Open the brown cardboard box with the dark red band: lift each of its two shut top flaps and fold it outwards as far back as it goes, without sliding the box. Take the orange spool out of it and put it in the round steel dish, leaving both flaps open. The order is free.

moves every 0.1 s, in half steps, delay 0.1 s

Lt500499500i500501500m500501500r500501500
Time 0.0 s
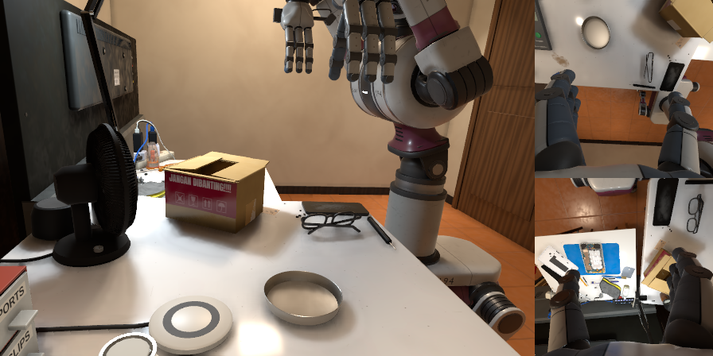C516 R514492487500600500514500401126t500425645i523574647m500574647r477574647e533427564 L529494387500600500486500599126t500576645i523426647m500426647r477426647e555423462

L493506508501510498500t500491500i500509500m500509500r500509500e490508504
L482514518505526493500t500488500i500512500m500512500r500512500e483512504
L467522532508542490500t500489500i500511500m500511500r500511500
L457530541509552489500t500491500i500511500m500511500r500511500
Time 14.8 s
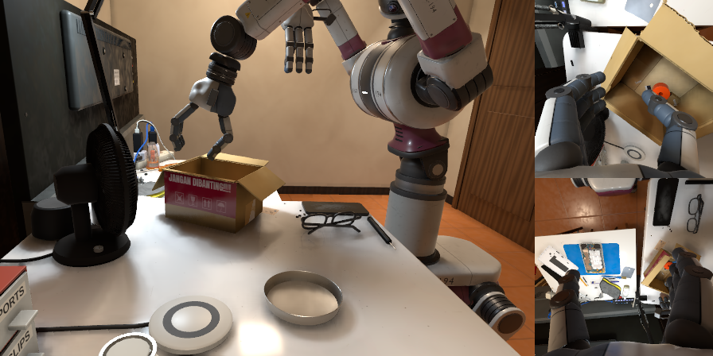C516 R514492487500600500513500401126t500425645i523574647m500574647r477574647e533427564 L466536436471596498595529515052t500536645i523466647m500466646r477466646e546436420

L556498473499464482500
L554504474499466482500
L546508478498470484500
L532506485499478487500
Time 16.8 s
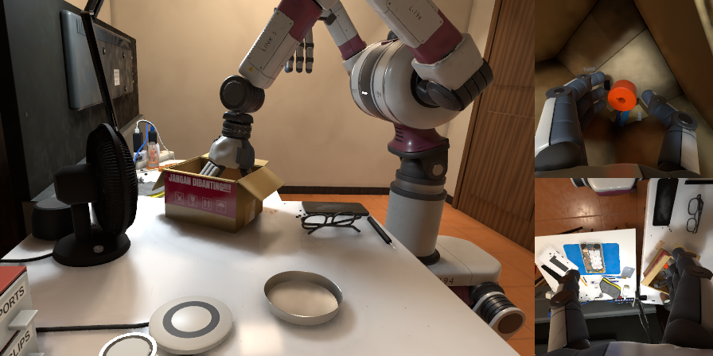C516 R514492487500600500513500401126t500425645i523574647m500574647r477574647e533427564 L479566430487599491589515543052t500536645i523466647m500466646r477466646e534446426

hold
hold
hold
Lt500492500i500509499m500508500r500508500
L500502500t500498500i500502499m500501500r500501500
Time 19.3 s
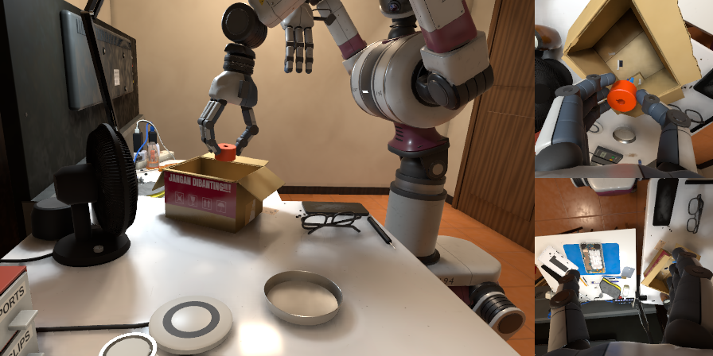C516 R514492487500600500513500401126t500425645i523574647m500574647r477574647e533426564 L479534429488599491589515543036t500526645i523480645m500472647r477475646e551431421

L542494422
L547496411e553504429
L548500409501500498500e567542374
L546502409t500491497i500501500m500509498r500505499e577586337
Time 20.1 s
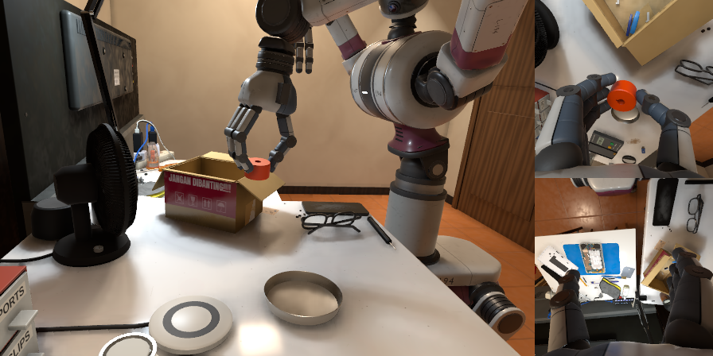C516 R514492487500600500513500401126t500425645i523574647m500574647r477574647e533427564 L498533395487599493589515543036t500526645i523481645m500472647r477476646e578451379

L546526409e571610443
L544534414498500499500e562604458
L544546419e556602469
L539558425e547594480
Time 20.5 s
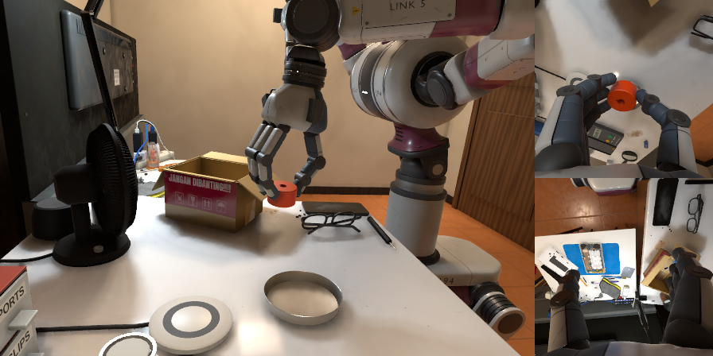C516 R514492487500600500513500401126t500425645i523574647m500574647r477574647e533427564 L509539374487599492589515543036t500526645i523481645m500472647r477476646e597481365

L533572434
L525574450
L517560468
L511540483
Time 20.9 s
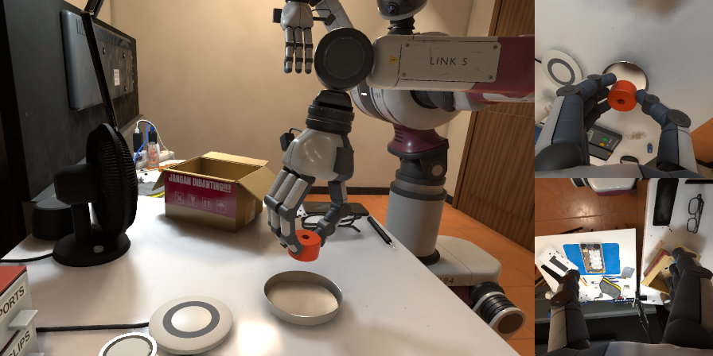C516 R514492487500600500513500401126t500425645i523574647m500574647r477574647e533427564 L516554362487599492589515543036t500526645i523481645m500472647r477476646e603493364

hold
hold
L499500502
hold
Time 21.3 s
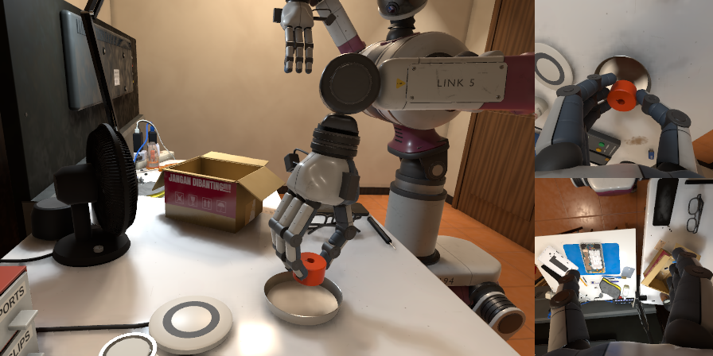C516 R514492487500600500513500401126t500425645i523574647m500574647r477574647e532427564 L517557361488599492589515543036t500526645i523481645m500472647r477476646e603494364

L500502500
L497520492
L495538487
L496540490t500491498m500509499
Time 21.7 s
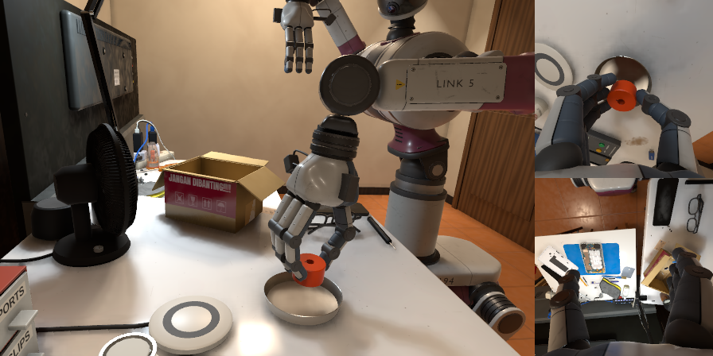C516 R514492487500600500513500401126t500425645i523574647m500574647r477574647e532427564 L517559360487599492589515543036t500526645i523481645m500472647r477476646e603494364

L498530495
L500518500e499506502
L502510501t500494499i500498501m500507499r500503499e502510501
L500506500t500495499e502506501
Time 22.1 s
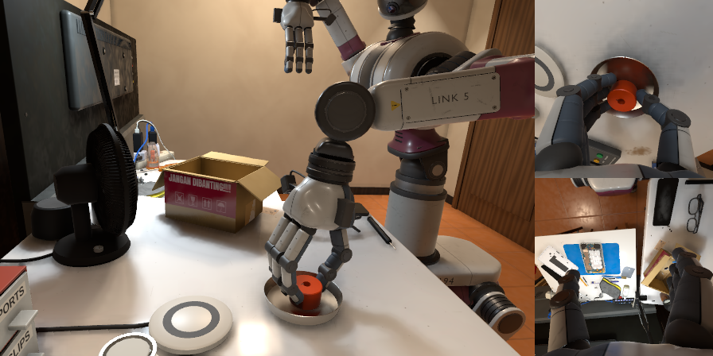C516 R514492487500600500513500401126t500425645i523574647m500574647r477574647e532427564 L516566359488599492589515543036t500526645i523481645m500472647r477476646e601493364

Le499502502
Lt500493498m500507498
hold
hold
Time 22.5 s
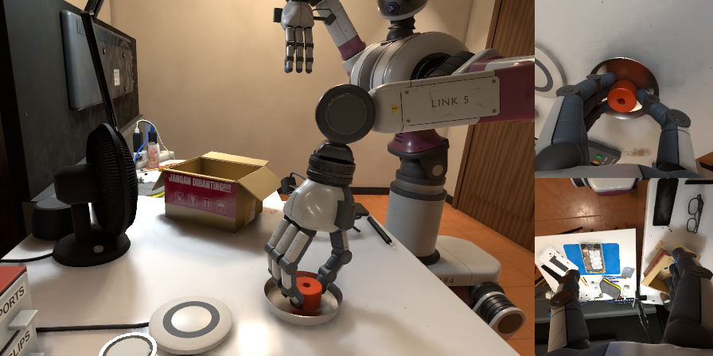C516 R514491487500600500513500401126t500425645i523574647m500574647r477574647e532427564 L516566359487599492589515543036t500526645i523479646m500472647r477476646e601493364

Lt500496499m500504499r500502500
Lt500499500m500501500r500501500
Lt500502500i500499500m500499500r500499500
L500498500t500503500i500497500m500498500r500497500
L500486500t500504500i500495500m500496500r500496500
L500466500t500507500i500490500m500493500r500493500
L503440503t500509500i500488500m500493500r500491500
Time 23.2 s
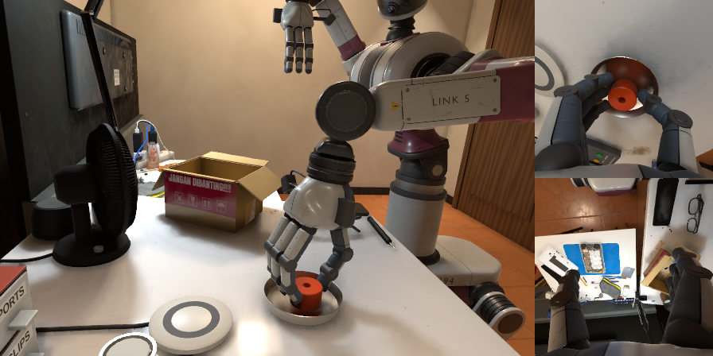C516 R514492487500600500513500401126t500425645i523574647m500574647r477574647e532427564 L516563359487599492589515543045t500530645i523474646m500468647r477471646e602494364

L508420507m500496500
L514406514i500494500
L521404524
L529418529
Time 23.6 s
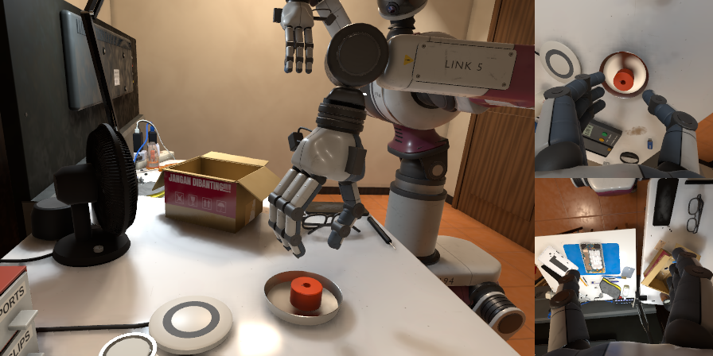C516 R514492487500600500513500401126t500425645i523574647m500574647r477574647e532427564 L519544362487599492589515543055t500537645i523465646m500464647r477465646e605496364

L531440530e513504499
L520470519e509498499
L508490507e501494498
Le498498499
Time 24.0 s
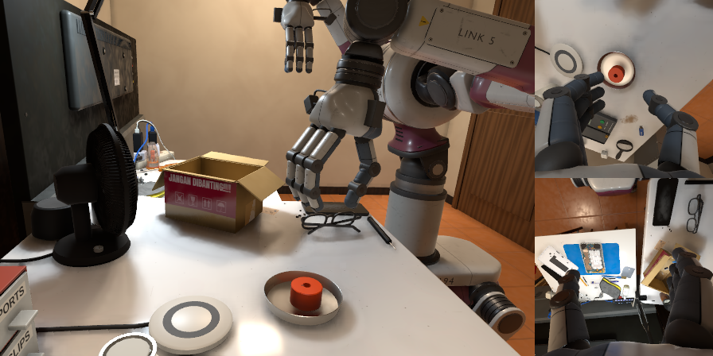C516 R514491487500600500513500401126t500425645i523574647m500574647r477574647e533427564 L523536366487599492589515543056t500537645i523464646m500464647r477465646e608496364

hold
hold
hold
hold
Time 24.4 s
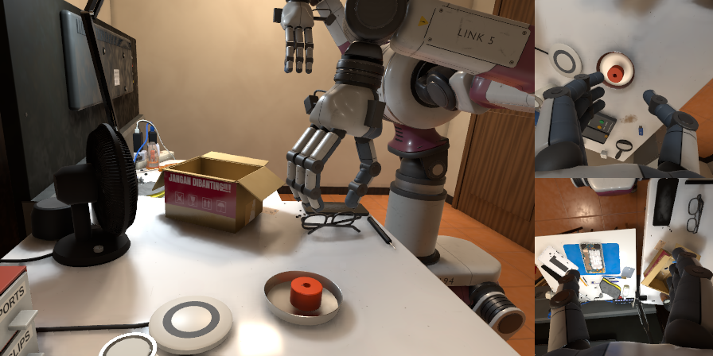C516 R514491487500600500513500401126t500425645i523574647m500574647r477574647e533427564 L523536366487599492589515543056t500537645i523464646m500464647r477465646e607496364

hold
hold
hold
hold
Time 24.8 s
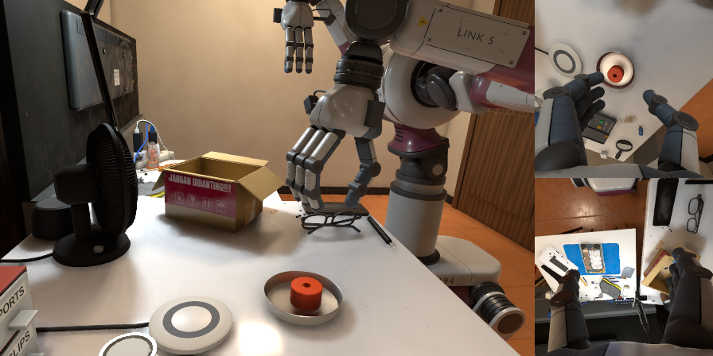C516 R514492487500600500513500401126t500425645i523574647m500574647r477574647e533427564 L523536366488599492589515543056t500537645i523464646m500464647r477465646e607496364

hold
hold
hold
hold
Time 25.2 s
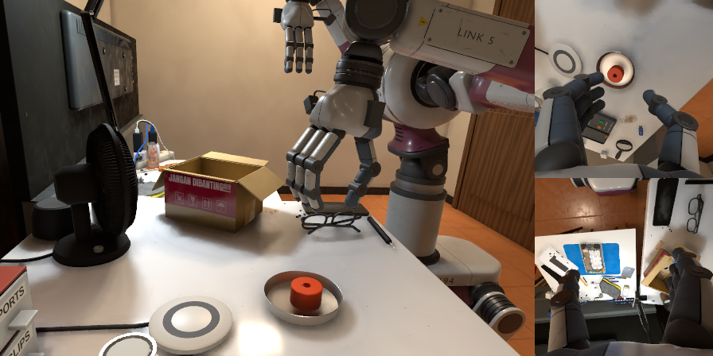C516 R514492487500600500513500401126t500425645i523574647m500574647r477574647e533427564 L523536366488599492589515543056t500537645i523464646m500464647r477465646e607496364

hold
hold
hold
hold
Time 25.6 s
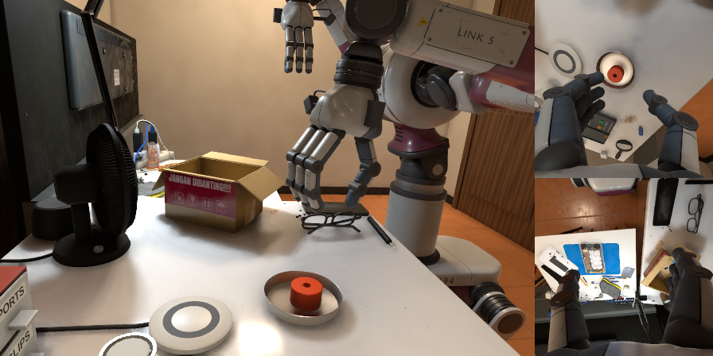C516 R514492487500600500513500401126t500425645i523574647m500574647r477574647e533427564 L523536366488599492589515543056t500537645i523464646m500464647r477465646e607496364

done
